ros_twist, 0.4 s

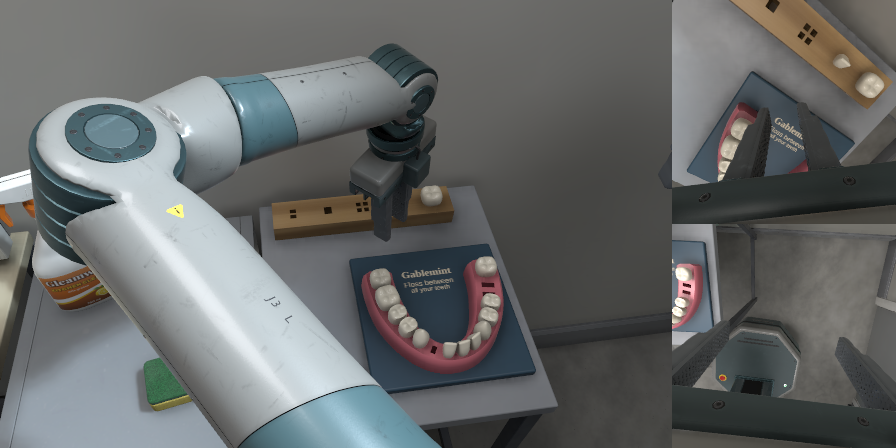R 536 -100 1023, 0 0 -100, 0 -100 0, 128. L 619 270 846, 5 -5 -100, 77 -64 7, 32. Camera 91 368 1506, 62 -2 -78, -3 -100 0

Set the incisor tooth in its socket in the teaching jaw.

right_twist: {linear: {x: 0.000, y: 0.000, z: 0.000}, angular: {x: 0.00, y: 0.00, z: 0.00}}
right_gripper: {position: 0.128}
left_twist: {linear: {x: 0.083, y: -0.024, z: -0.012}, angular: {x: 0.02, y: -0.01, z: 0.66}}
left_gripper: {position: 0.032}
